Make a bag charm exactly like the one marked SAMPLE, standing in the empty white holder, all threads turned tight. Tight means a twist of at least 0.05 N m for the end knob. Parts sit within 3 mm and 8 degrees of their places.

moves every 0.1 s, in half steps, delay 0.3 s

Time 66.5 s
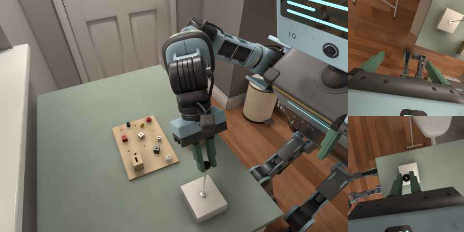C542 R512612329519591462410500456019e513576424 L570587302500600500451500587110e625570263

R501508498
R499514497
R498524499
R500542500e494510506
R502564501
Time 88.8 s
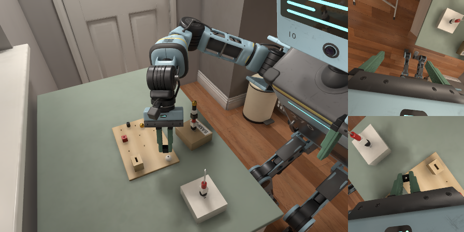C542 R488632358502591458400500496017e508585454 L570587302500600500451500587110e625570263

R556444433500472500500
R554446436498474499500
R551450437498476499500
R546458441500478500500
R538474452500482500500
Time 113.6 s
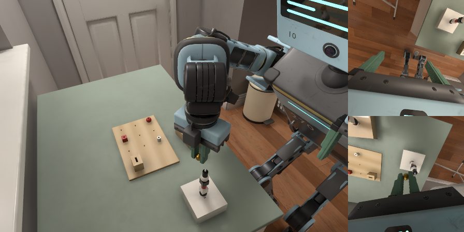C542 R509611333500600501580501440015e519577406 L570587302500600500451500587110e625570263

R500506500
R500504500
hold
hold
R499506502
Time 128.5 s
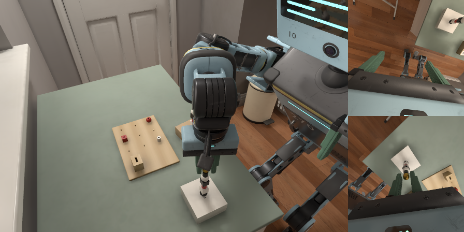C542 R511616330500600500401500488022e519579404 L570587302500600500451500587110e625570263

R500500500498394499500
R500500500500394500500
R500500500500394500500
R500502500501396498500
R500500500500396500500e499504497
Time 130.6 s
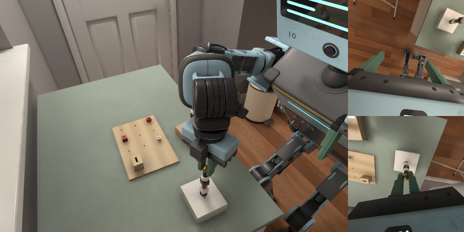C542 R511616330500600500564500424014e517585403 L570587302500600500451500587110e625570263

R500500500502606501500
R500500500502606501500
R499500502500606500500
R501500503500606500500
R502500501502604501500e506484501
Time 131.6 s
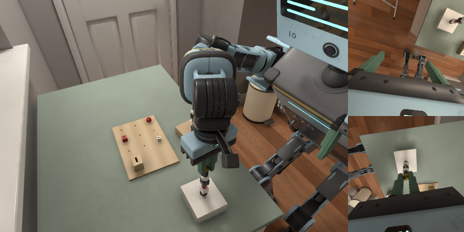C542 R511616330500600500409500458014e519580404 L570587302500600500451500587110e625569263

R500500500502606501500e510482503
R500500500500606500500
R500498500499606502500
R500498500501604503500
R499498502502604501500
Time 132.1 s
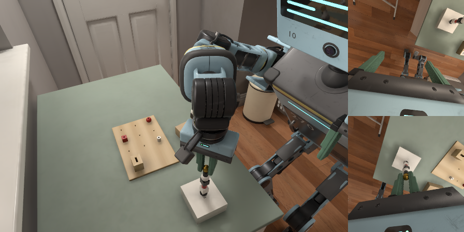C542 R511616330500600500420500560014e520576405 L570587302500600500451500587110e625570263

R499500502502604501500
R499500502502604501500
R500500500500606500500e513478501
R500500500500606500500
R500498500502604501500
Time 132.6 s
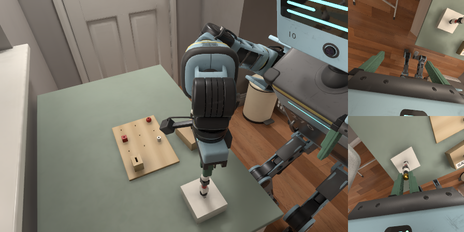C542 R511616330500600500496500600014e522573405 L570587302500600500451500587110e625570263

R500498500502604501500
R500498500500592500500
R500500500500570500500
R500500500500542500500
R500498500500518500500
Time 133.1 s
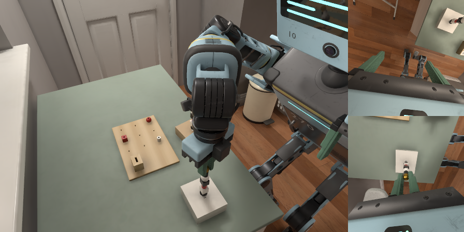C542 R511616330500600500586500552014e525568405 L570587302500600500451500587110e625570263

hold
hold
R500500500500500500510
R500500500500500500508
hold
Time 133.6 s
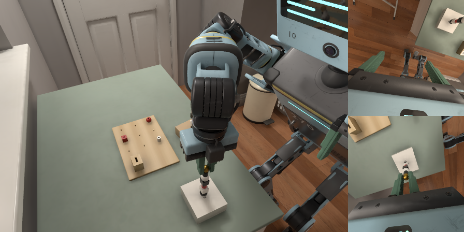C542 R511616330500600500596500527014e526567405 L570587302500600500451500587110e625570263

hold
hold
R500500500500472500500
R500502500500430500500
R500502500500404500500
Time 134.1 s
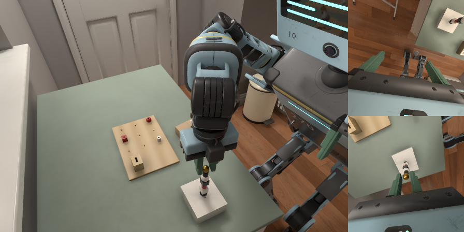C542 R511616330500600500596500527022e526567405 L570587302500600500451500587110e625570263

R500500500500396500500
R500500500500394500500
R500500500500396500500
R500500500500396500500
R500500500500394500500e494510499
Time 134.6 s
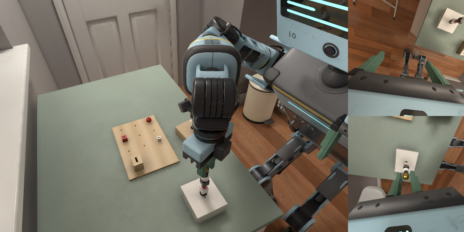C542 R511616330500600500562500579022e524570405 L570587302500600500451500587110e625570263

R500502500500394500500
R502500501500396500500
R500500500501396498500
R500500500501394498500
R500500500500396500500
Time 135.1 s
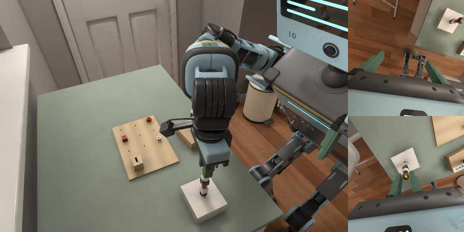C542 R511616330500600500469500595022e521574405 L570587302500600500451500587110e625570263

R500500500498396499500
R500500500498396499500
R500500500500394500500e497508501
R500500500500394500500
R500500500500394500500
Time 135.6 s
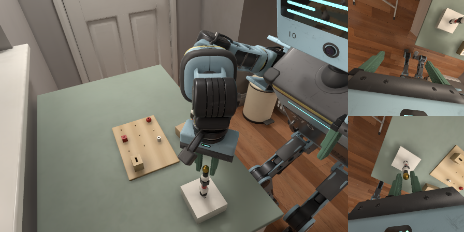C542 R511616330500600500402500519022e519579404 L570587302500600500451500587110e625570263

R500500500501394498500
R500500500501394498500
R501502498500394500500
R500500500500396500500
R502500501500396500500
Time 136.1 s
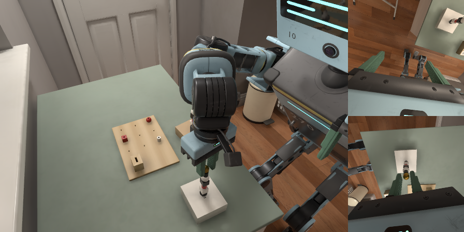C542 R511616330500600500423500436022e518581404 L570587302500600500451500587110e625570263

R500500500498394499500e497504501
R500500500501394498500
R500500500500396500500
R500500500500408500500
R500500500500430500500
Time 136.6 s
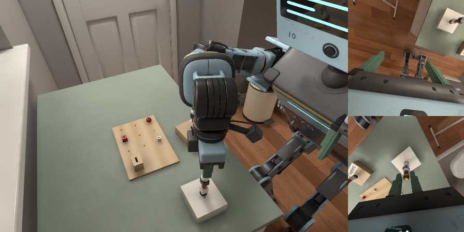C542 R511616330500600500511500401022e517584403 L570587302500600500451500587110e625570263

R500500500500458500500
R500502500500482500500
R500500500
R500500500500500500477
hold
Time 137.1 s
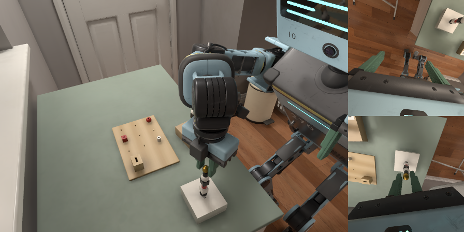C542 R511616330500600500575500434022e517585403 L570587302500600500451500587110e625570263

hold
hold
hold
R500500500500528500500
R500500500500570500500
R500500500500596500500
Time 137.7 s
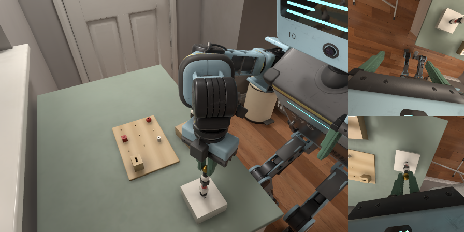C542 R511616330500600500575500434015e517585403 L570587302500600500451500587110e625570263

R500500500500604500500
R500500500500604500500e503484502
R500500500502604501500
R500500500502606501500
R499500502502606501500
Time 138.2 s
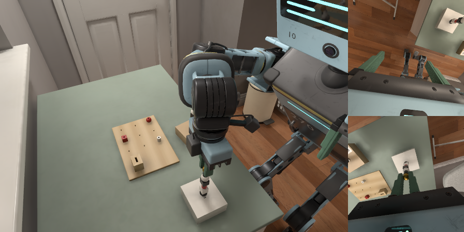C542 R511616330500600500522500402015e517584403 L570587302500600500451500587110e625570263

R499500502500606500500
R499500502500604500500
R500500500502604501500
R500500500502606501500
R502500501502604501500e507484504
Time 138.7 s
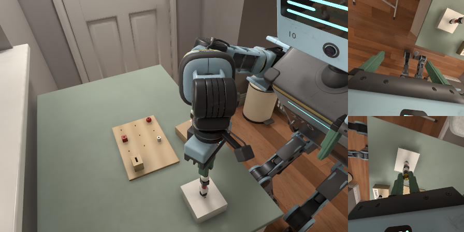C542 R511616330500600500425500434015e518581404 L570587302500600500451500587110e625570263

R502500501500604500500
R500500500500606500500
R500500500500604500500
R500500500502604501500
R500498500502606501500
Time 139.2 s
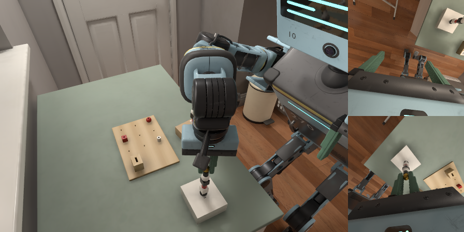C542 R511616330500600500403500526015e519578405 L570587302500600500451500587110e625570263

R500498500502606501500e511482501
R499500502501606503500
R499500502501606503500
R499500502502606501500
R500498500500604500500
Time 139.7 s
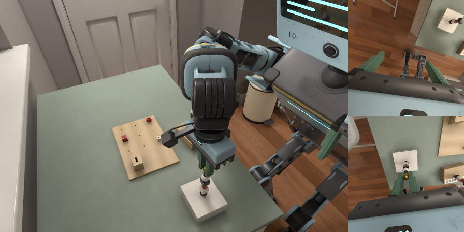C542 R511616330501600500458500591015e521575405 L570587302500600500451500587110e625570263

R500498500500606500500
R500498500502606501500e517478498
R500498500502604501500
R500498500500592500500
R500500500500570500500
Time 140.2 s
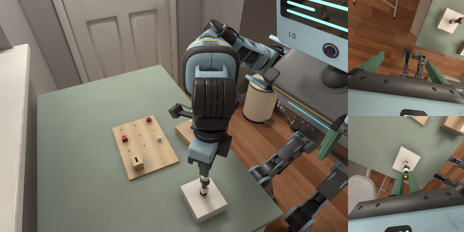C542 R511616330500600500552500585015e523571405 L570587302500600500451500587110e625570263

R500500500500542500500
R500500500500518500500
hold
hold
R500500500500500500510
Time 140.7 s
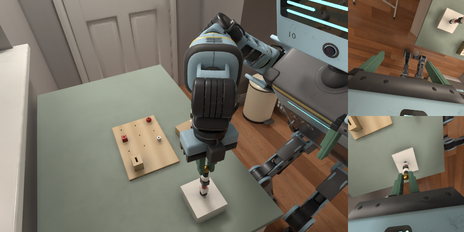C542 R511616330500600500596500528015e526567405 L570587302500600500451500587110e625570263

R500500500500500500508
hold
hold
R500500500500488500500
R500500500500448500500
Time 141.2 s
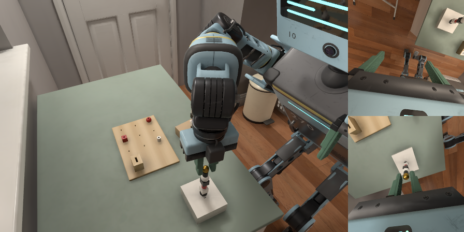C542 R511616330500600500596500527023e526567405 L570587302500600500451500587110e625570263

R500500500500410500500
R500500500500394500500
R500500500500388500500
R500500500500388500500
R500502500500388500500
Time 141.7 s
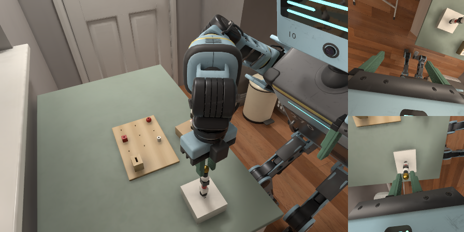C542 R511616330500600500574500567023e524570405 L570587302500600500451500587110e625570263

R500500500500388500500
R500500500500388500500e494510499
R500500500500390500500
R502500501501390498500
R500502500501388498500
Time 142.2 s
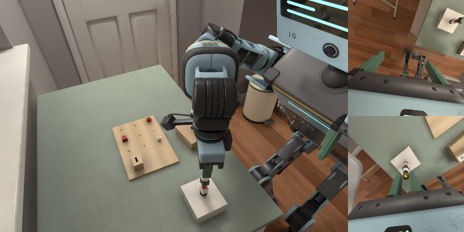C542 R511616330500600500489500599023e521574405 L570587302500600500451500587110e625570263

R500500500500386500500
R500500500498386499500
R500500500498388499500
R500502500500388500500
R500500500500388500500e498506499
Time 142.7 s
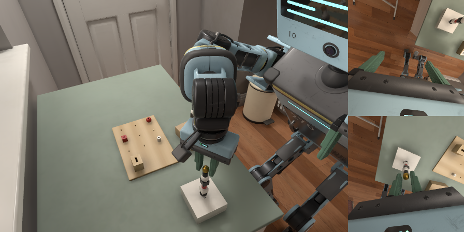C542 R511616330500600500409500541023e520578404 L570587302500600500451500587110e625570263

R500500500501390498500
R500500500500390500500
R500500500500388500500
R500500500500388500500
R500500500501386498500
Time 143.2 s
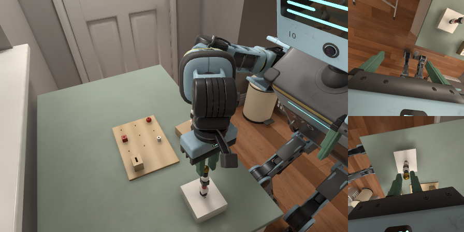C542 R511616330500600500424500435023e518581404 L570587302500600500451500587110e625570263

R500500500501388498500
R500500500498390499500
R500500500498394499500
R500500500500412500500
R501500498500438500500
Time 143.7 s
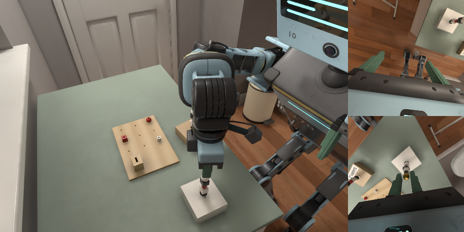C542 R511616330500600500518500402023e517585403 L570587302500600500451500587110e625570263

R500500500500468500500
R500500500500490500500
hold
R500500500500500500477
hold
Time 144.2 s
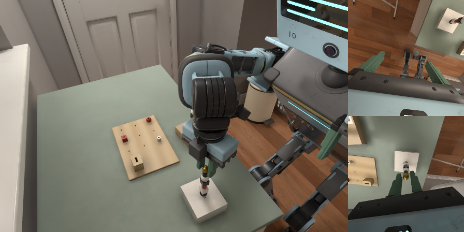C542 R511616330500600500569500428023e517586403 L570587302500600500451500587110e625570263

hold
hold
Re502492501
R500502500
R500504500500510500500e503484506
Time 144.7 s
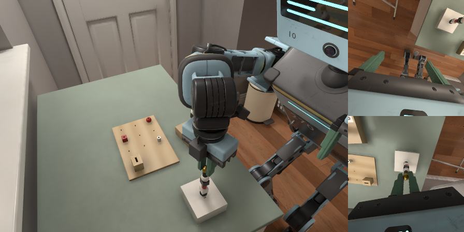C542 R511616330500600500570500428014e517586403 L570587302500600500451500587110e625570263

R500504500502552501500e506480506
R500504500502592501500
R500504500502608501500
R499504502500612500500
R499504502500612500500e503486506
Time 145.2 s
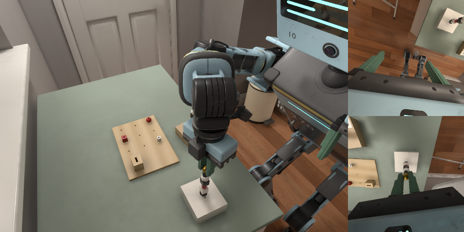C542 R511616330500600500557500418014e518583404 L570587303500600500451500587110e625570263

R500504500502612501500
R500504500502612501500
R500504500502612501500
R499504502500610500500
R499504502500610500500
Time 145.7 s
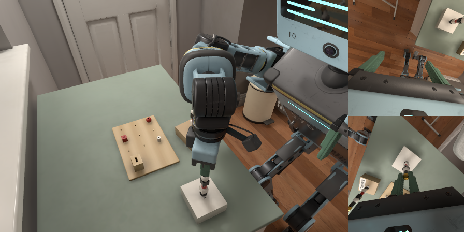C542 R511616330500600500460500408014e519579404 L570587302500600500451500587110e625570263

R499504502500610500500
R500504500502612501500
R500504500503612499500
R500504500500612500500
R500504500500614500500
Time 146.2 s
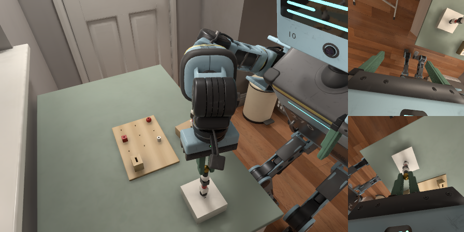C542 R511616330500600499401500486014e520577405 L570587302500600500451500587110e625570263

R500504500502614501500
R500504500502612501500
R500504500502612501500e512482500
R499504502500612500500
R500502500502614501500
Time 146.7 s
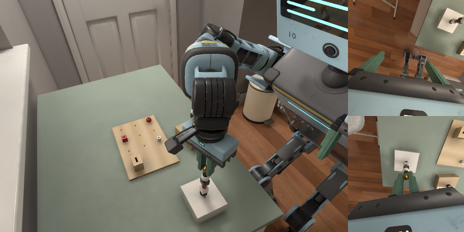C542 R511616330500600500438500579014e522574405 L570587303500600500451500587110e625570263

R500502500502612501500
R500502500502612501500e517480498
R500502500500612500500
R500502500500608500500
R500502500500590500500
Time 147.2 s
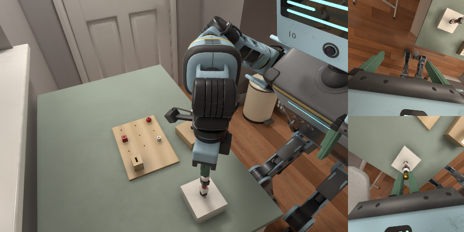C542 R511616330500600500536500593014e524569405 L570587302500600500451500587110e625570263

R500502500500566500500
R500502500500536500500
R500502500500514500500
hold
hold
